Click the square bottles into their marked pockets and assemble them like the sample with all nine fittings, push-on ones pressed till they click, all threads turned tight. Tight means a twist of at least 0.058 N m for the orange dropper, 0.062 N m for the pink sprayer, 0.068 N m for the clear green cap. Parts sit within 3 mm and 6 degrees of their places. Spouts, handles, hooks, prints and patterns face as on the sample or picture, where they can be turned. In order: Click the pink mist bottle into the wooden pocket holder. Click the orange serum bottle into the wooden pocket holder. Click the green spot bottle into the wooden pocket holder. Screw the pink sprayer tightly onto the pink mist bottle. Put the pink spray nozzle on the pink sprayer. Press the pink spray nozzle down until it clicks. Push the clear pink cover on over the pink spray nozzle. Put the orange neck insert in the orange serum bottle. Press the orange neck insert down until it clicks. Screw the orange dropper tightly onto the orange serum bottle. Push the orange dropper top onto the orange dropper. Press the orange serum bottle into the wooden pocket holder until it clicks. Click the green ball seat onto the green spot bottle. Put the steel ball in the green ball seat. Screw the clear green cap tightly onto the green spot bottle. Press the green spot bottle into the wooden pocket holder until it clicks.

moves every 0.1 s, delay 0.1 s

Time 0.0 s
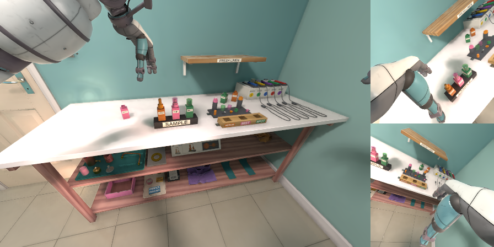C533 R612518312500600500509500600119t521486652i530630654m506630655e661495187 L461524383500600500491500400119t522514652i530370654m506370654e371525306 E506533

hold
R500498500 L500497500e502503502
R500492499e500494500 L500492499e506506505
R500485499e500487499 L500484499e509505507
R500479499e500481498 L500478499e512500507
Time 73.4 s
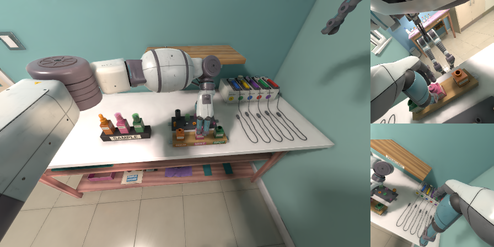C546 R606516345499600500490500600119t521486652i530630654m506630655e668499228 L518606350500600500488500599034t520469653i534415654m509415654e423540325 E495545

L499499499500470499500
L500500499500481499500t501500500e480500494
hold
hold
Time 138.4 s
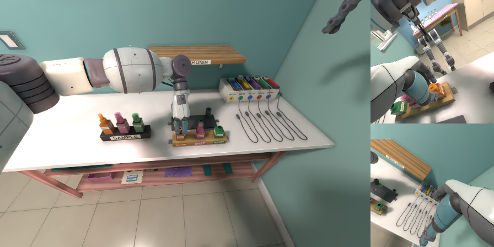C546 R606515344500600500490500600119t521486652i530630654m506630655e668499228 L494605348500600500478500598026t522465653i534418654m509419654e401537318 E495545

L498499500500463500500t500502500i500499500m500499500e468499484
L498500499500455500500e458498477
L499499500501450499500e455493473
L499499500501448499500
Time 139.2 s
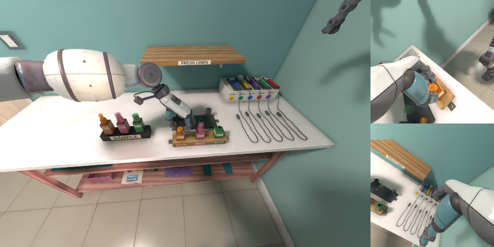C546 R606515345499600500490500600119t521486652i530630654m506630655e668499228 L493605348499600500401499513030t521467653i534417654m509417654e375529301 E495545

L500499499501467499500e491466486
L500500499501472499500
L500500499501474499500
L500499499500474499500e499486495
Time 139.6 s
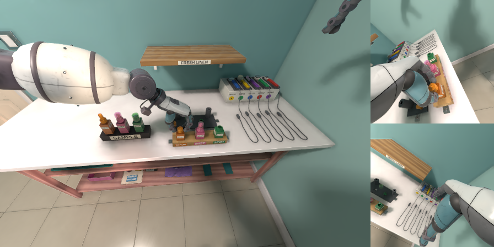C546 R606515344500600500490500600119t521486652i530630654m506630655e668499228 L493605348499600500405500469030t521467653i534417654m509416655e371516296 E495545

L501500499500473500500e494505497
L500501500500472500500
L500501500501471500500
L501499501501469500500
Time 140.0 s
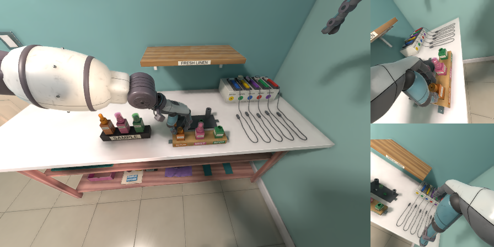C546 R606515345500600500490500600119t521486652i530630654m506630655e668499228 L493605347500600500424500436030t521467653i534417654m509416655e370516295 E495545

L501500499501464500500
L501500499501460501500e519509518
L501501500500455501500
L502500501500451501500e540503532
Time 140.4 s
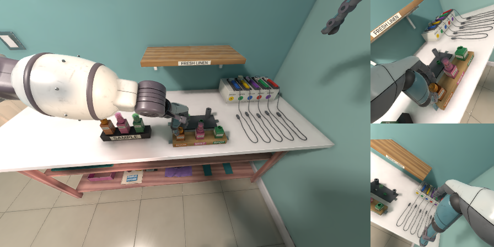C546 R606516345500600500490500600119t521486652i530630654m506630655e668500228 L493606348500600500465500406030t521467653i534417654m509416655e373521298 E495545

L501502499500448501500e548502534
L501500500501448502500
L501499500500451502500e552504530
L501500499499457502500e545504524
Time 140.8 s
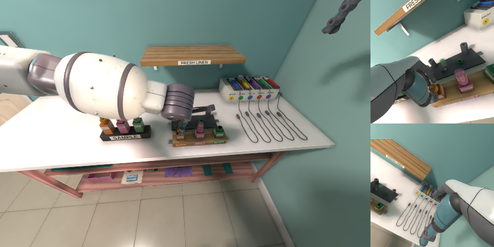C546 R606515344500600500490500600119t521486652i530630654m506630655e667499228 L494605347502600501535500406030t521467653i534417654m509416655e388522310 E495545

L501500499499467502500e537494517
L501501499500477502500e530486512
L500503498499487502500
hold
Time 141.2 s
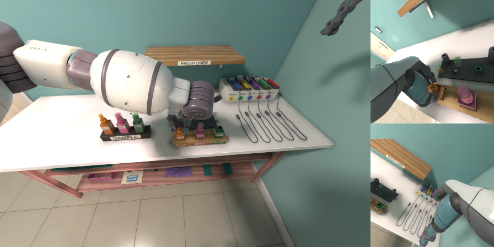C546 R606516345500600500490500600119t521486652i530630654m506630655e668499228 L494605347501600501571500429030t521467653i534417654m509416655e403521317 E495545

hold
L499500500
hold
L500500500500501500500t500498501i500502501m500504500
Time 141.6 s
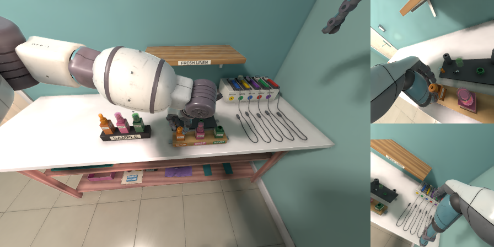C546 R606515344500600500490500600119t521486652i530630654m506630655e668499228 L494605347500600500572500431030t521467653i534417654m509416655e405520318 E495545

L500500500500503500500t500496501i500504501m500506500
L500500500500504500500t500496500i500504500
Lt500495500i500507500m500506500
Lt500495500i500506500m500506500
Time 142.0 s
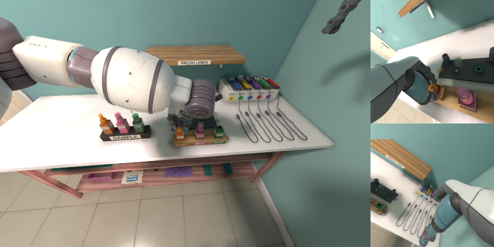C546 R606515344500600500490500600119t521486652i530630654m506630655e668499228 L494605347500600500569500428022t522464653i534421655m509422655e404519317 E495545

Lt499500500i500506500m500503500
L500501500500504500500t500496499i499501499m500502499
L500501500500511500500t501490497i499503498m500503497e494495496
L499501500500521500500t502485496i499504498m500505497
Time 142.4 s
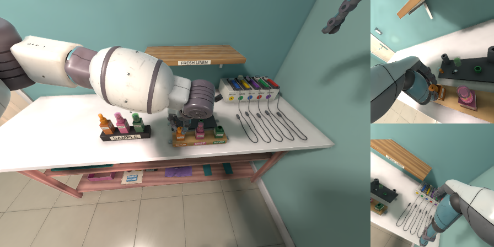C546 R606515345500600500490500600119t521486652i530630654m506630655e668499228 L494605347500600500567500425019t521464654i534424655m509424655e403519317 E495545

L499501500500532500500t501486496i499506498e471491485
L499502499500541500500i499507498m499507498
L499500500500548499500e452495472
L498500500500551499500
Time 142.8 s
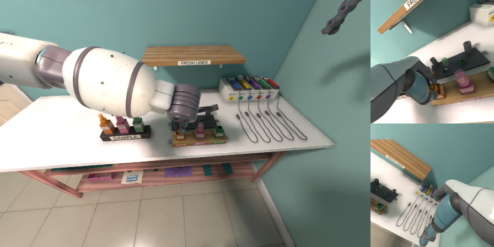C546 R606515345499600500490500600119t521486652i530630654m506630655e668499228 L494605347499600500525501403017t522462653i534424655m509424655e394516312 E495545

L498501500499553499500e452499467
L499500500500550499500
L499500501500545498500e471493475
L499502500499541498500
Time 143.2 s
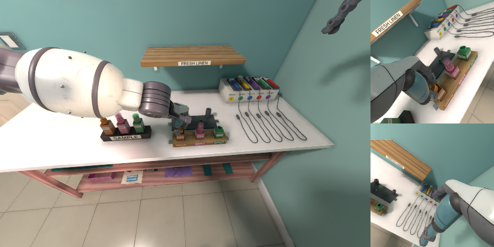C546 R606516345499600500490500600119t521486652i530630654m506630655e668500228 L494606348498600501456500410017t522462653i534424655m508424655e377515300 E495545

L499500501499535499500e493480488
L499500501499529499500e502478494
L499500501499526499500
L499501501499525499500
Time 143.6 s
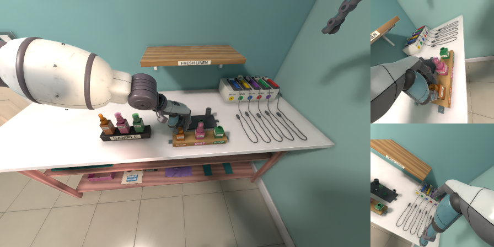C546 R606515345500600500490500600119t521486652i530630654m506630655e668499228 L493605348499600501420500439017t522462653i534424655m508425655e373508295 E495545

L500500501499525499500e495514501
L500500501499526499500e490537503
L500501501499526499500e491547505
L499501501499526500500
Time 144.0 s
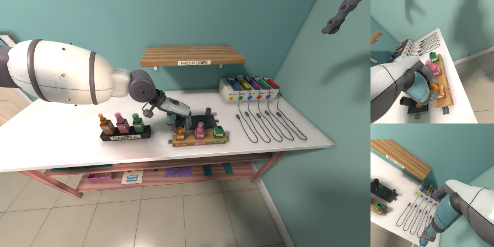C546 R606515345500600500490500600119t521486652i530630654m506630655e668499228 L493605348500600501404500471017t523462653i534424655m508425655e371513295 E495545

L500500500499530500500t498487496m500505498
L500500500499536500500
L500501500500540500500e519529519
L500501501500545501500t494488496m501504498
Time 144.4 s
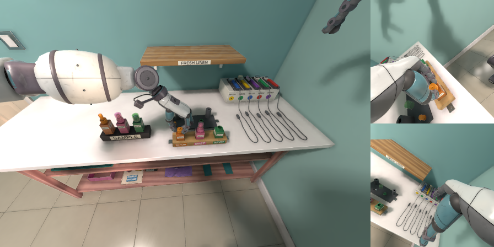C546 R606515344500600500490500600119t521486652i530630654m506630655e668499228 L493605348500600501401500515016t526461653i534422655m508427654e372528299 E495545

L501501500500550501500e537515528
L501501500499553501500t492488497i498511497m501500500
L501501500499554501500e550505531
L501501500500554502500
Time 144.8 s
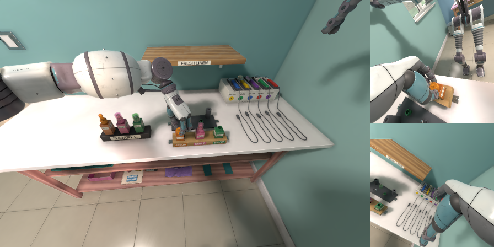C546 R606516345500600500490500600119t521486652i530630654m506630655e668499228 L493606348501600501433500574014t524460653i534420656m509430652e384537309 E495545

L500501500501553502500e550489525
L499501500500549502500t497491497i499512497m500496502e545486520
L498500501500543502500t499492498i499514496m500502499
L498501500500534502500e527494510
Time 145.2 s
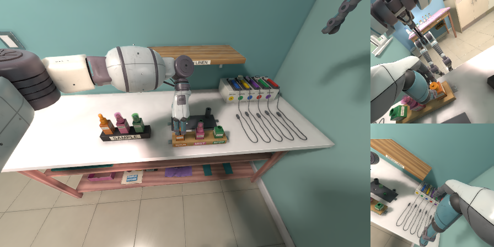C546 R606515345500600500490500600119t521486652i530630654m506630655e667499228 L494606348502600500497500600014t521458653i534419656m509430653e402534319 E495545

L498501501501524501500i499512496m500500499
L497501501501513501500t498490497i499513496m500499500
Lt499488497i498513497m500500501
hold
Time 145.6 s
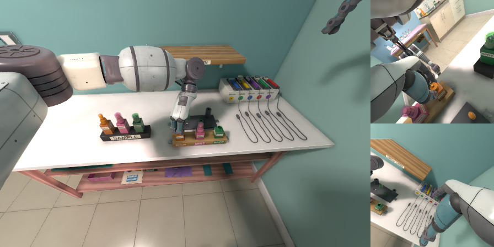C546 R606516345500600500490500600119t521486652i530630654m506630655e668499228 L494606348501600500526500597013t520460653i534421655m508432651e410533321 E495545

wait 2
L499502501t500493498i500506498m500499500
L500503501t500499500i500499500m500499500
Lt500501500
hold
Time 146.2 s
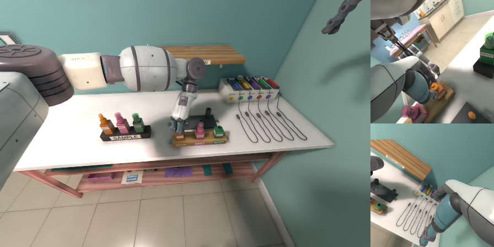C546 R606515345500600500490500600119t521486652i530630654m506630655e668499228 L494606348500600500526500596014t520461653i534420656m508432652e411533322 E495545

Lt500501500i500499500m500498501
L499501501t500501500m500497501
L499497500500496500500t500505500i500495500m500492501
L498491500500491500500t501507500i500494499m501484502
L497484499500485500500t501505500i500496499m501482502e487491495
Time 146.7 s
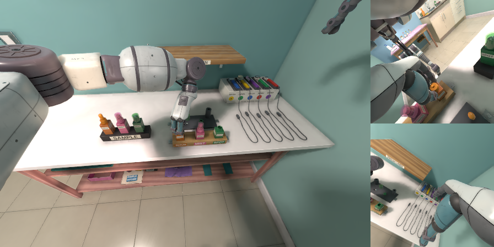C546 R606516345500600500490500600119t521486652i530630654m506630655e668499228 L494605348500600500523500597022t520465654i534417656m508428652e411533322 E495545

L495478499501479500500t501502499i500500499m501490501e480489492
L493474499501473500500t501499500i500502500m500498501e474488489
L489475501500469499500e467489485
L487481505499467499500m500502500e465492483
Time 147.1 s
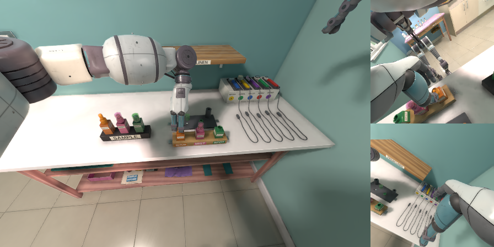C546 R606515344499600500490500600119t521486652i530630654m506630655e668499228 L492596347499600501492499600032t521468653i534415655m509415654e404529319 E495545

L487489509500467499500i500501500e468496484
L488500515500467499500m500501500e471502485
L489508520500467499500e474505486
L491518526500466499500e478509488
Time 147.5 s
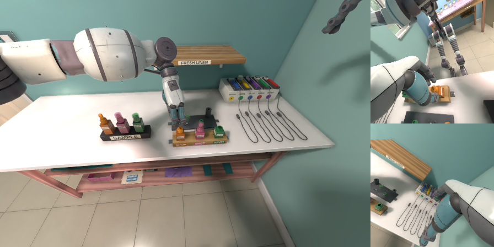C546 R606515345499600500490500600119t521486652i530630654m506630655e668499228 L487593352500600501448499586031t521467654i534416655m509416654e391527312 E495545

L493527529500466499500e483512491
L495533532500466499500e485515492
L497535533501468500500e488514493
L499532528501471500500e491513495
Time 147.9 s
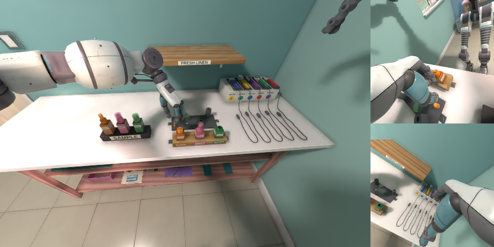C546 R606515344500600500490500600119t521486652i530630654m506630655e668499228 L485603364500600500415500553030t521467654i534417655m509417654e384530308 E495545

L501525523501475499500e494506496
L501519515501482499500e495506497
L501513511502489500500e497504498
L500510505501495500500e498505499
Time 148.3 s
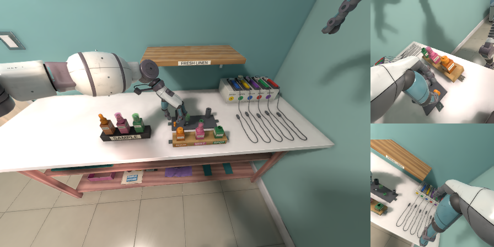C546 R606515345500600500490500600119t521486652i530630654m506630655e668499228 L484613372500600500403500524030t521467654i534417655m509417654e382534307 E495545

L501503503
L500502501
hold
hold
